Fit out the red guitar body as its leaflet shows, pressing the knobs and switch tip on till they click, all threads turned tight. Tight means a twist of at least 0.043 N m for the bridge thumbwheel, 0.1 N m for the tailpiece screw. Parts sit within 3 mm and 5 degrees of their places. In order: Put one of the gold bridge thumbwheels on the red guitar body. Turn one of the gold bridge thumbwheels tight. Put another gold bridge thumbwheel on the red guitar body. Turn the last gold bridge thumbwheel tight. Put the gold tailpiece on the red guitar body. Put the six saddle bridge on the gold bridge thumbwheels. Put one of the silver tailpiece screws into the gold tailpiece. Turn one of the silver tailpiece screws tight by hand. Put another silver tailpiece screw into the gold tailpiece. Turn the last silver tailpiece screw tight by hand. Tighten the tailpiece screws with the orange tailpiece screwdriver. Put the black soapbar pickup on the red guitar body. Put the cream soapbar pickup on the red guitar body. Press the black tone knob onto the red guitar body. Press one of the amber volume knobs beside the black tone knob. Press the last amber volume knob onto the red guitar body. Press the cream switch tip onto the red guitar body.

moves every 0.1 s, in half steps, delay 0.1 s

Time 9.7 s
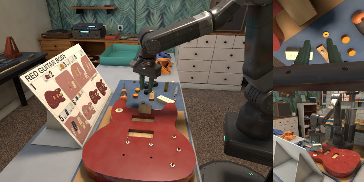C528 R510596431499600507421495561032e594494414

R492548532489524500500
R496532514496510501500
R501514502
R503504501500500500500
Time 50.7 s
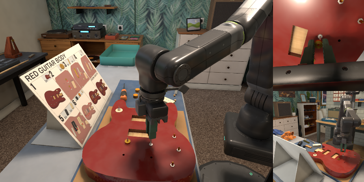C528 R511595356500600500530500405016e590500388

R502502499500500500500
hold
hold
hold
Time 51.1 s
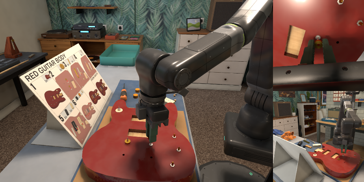C528 R511597355500600500532500405016e590501387

hold
R503498503
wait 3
R501502502
R501506504
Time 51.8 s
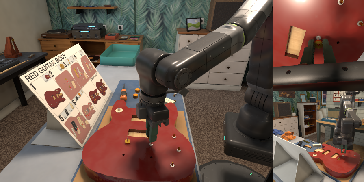C528 R512597356500600500532500405016e590500387

R501508504
R503508501
R502508499
R502508499
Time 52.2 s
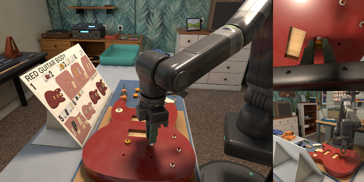C528 R511599356500600500532500405016e590501387

R501508502
R501510502
R501510502
R501510502
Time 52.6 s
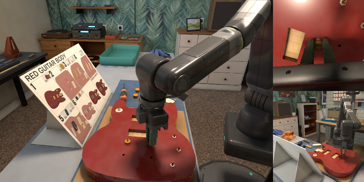C528 R511601356500600500532500405016e589501386

R501510502
R501510502
R501506502
R501498502
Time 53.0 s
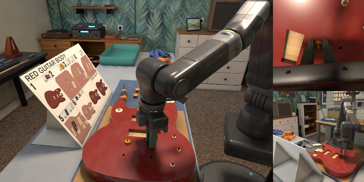C528 R512603356500600500532500405016e588502386

hold
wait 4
R501498502500550500500
R501498502500598500500
R501498502500616500500
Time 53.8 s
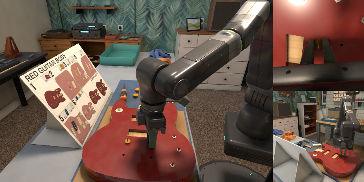C528 R512603356500600500506500400016e588502386

R501498502500618500500
R501498502500616500500
R501498502500616500500
R501498502500618500500
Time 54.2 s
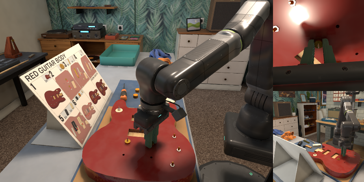C528 R512603356500600499427500432016e588502386

R501498502500618500500
R501498502502616499500
R501498502502616499500
R501498504500618500500
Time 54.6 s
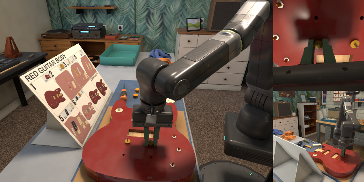C528 R511603356500600500401500514016e588502386

R501498504500618500500
R501498504500616500500
R501498502500616500500
R501498502500618500500
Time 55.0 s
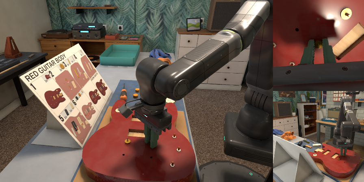C528 R511603356500600500449500586016e588502386

R501498502500618500500
R501498502500616500500
R501498502500616500500
R501498502500618500500
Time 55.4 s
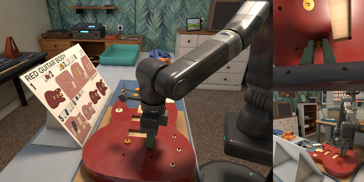C528 R511603356500600500535500594016e588502386

R501498502500618500500
R501498502500616500500
R501498502500616500500
R501498502500618500500
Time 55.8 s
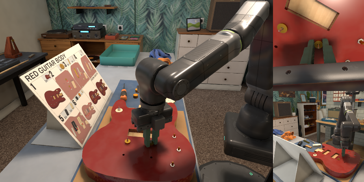C528 R511603356500600500595500532016e588502386

R501498502501618502500
R501498502501616502500
R501498502500608500500
R501498502500568500500
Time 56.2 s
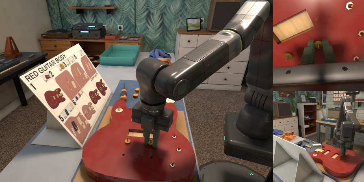C528 R512603356500600500585500447016e588502386

R501498502500524500500
hold
hold
R501498502501500502510
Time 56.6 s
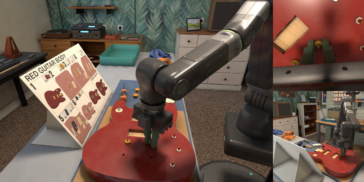C528 R512603356500600500572500431016e588502386

R501498502501500502509
R501498502500498500500
hold
R503500501500492500500
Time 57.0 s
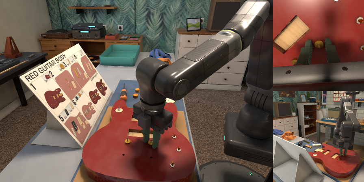C528 R511603356500600500573500431026e588502386

R503500501500450500500
R502498499500406500500
R502498499500386500500
R503498501500382500500
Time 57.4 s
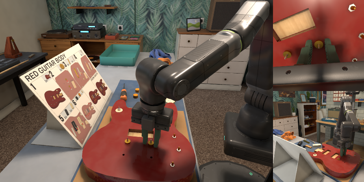C528 R511603356500600500596500472025e588502386

R501498502500382500500
R501498502500384500500
R503500501500384500500
R503498501500382500500
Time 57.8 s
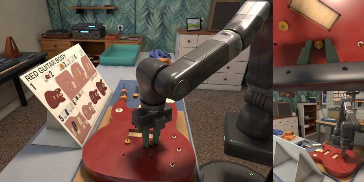C528 R511603356500600500582500557025e588502386

R503498501500382500500
R501498502500382500500
R501498502500382500500
R503498501500384500500
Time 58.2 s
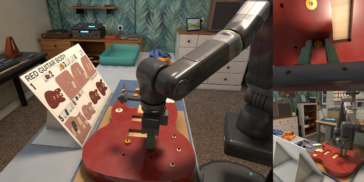C528 R511603356500600500506500600025e588502386

R503498501500384500500
R503498501500382500500
R501500502500382500500
R501500502500382500500
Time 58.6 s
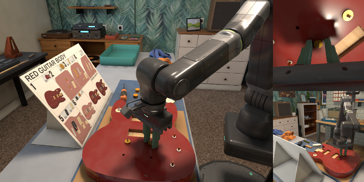C528 R511603356500600500426500567025e588502386

R502498499500384500500
R502498499500384500500
R503498501501382502500
R501498502501382502500
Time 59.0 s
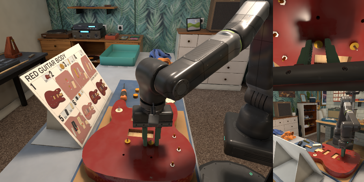C528 R511603356500600500401500485025e588502386

R503498501500382500500
R503500501500382500500
R501498502500384500500
R501498502500392500475
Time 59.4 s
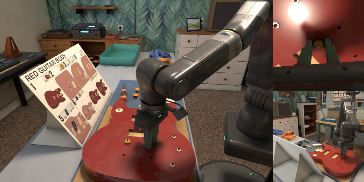C528 R511603356500600500450500413025e588502386

R503498501500432500500
R503498501500476500500
hold
hold
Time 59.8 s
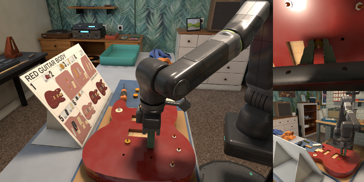C528 R511603356500600500489500401016e588502386

hold
R501498502500508500500
R501498502500550500500
R501498502501594502500
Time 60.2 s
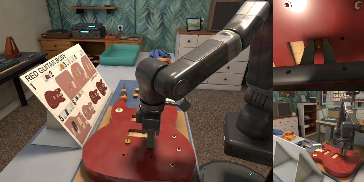C528 R511603356500600500482500402016e588502386

R501498502501614502500
R501498502500616500500
R501498502500616500500
R501498502500618500500
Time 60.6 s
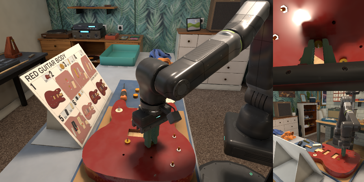C528 R511603356500600500414500449016e588502386

R501498502500618500500
R501498502500618500500
R501498502500618500500
R501498502500616500500
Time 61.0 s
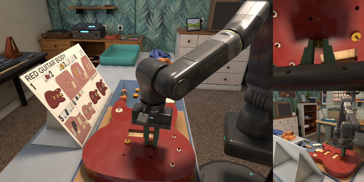C528 R511603356500600500406500535016e588502386

R501498502500616500500
R501498502500618500500
R501498502500618500500
R501498502500618500500
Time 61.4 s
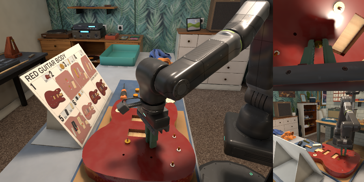C528 R512603356500600500469500595016e588502386

R501498502500618500500
R501498502500616500500
R501498502500616500500
R501498502500618500500
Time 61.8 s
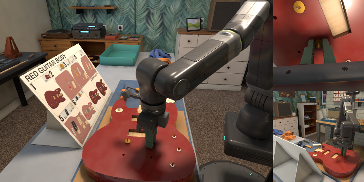C528 R512603356500600499554500584016e588502386

R501498502500618500500
R501498502502618499500
R501498502502618499500
R501498502500616500500
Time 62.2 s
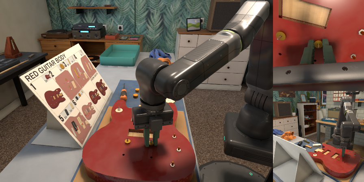C528 R511603356500600500599500510016e588502386

R501498502501616502500
R501498502501610502500
R501498502500568500500
R501498502500524500500
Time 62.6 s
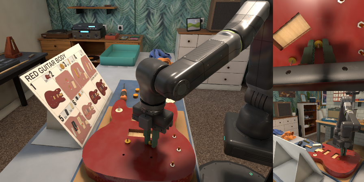C528 R511603356500600500576500434016e588502386

hold
hold
R501498502500498500510
R501498502501500502509
R501498502501500502500
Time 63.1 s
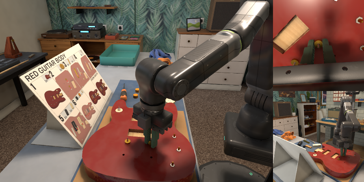C528 R511603356500600500573500431016e588502386

hold
R503500501500492500500
R503500501500450500500
R503498501500406500500
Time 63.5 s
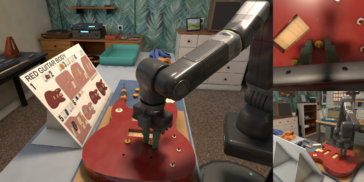C528 R511603356500600500577500437025e588502386

R503498501500386500500
R503498501500382500500
R503498501500382500500
R503498501500384500500
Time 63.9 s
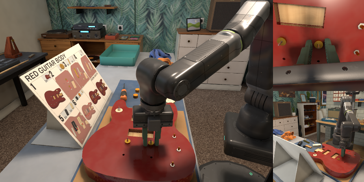C528 R511603356500600500599500517025e588502386

R501498502500384500500
R501498502500382500500
R503500501500382500500
R502500499500382500500
